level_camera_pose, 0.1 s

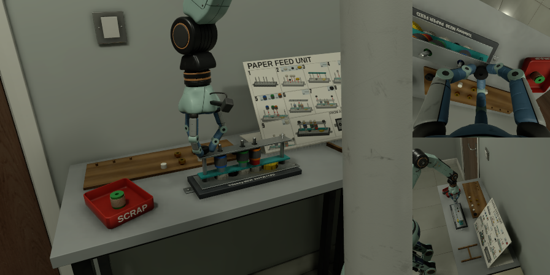R -24 252 636, 0 100 0, -98 0 -19, 21, tips 0 -19 147, 16 10 146, -16 9 146. Base. Camera 357, -2 34 94, 100 7 0
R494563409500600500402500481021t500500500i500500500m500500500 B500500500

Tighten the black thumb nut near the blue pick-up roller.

R494563409500600500405500532007t500514493i486489492m516491491
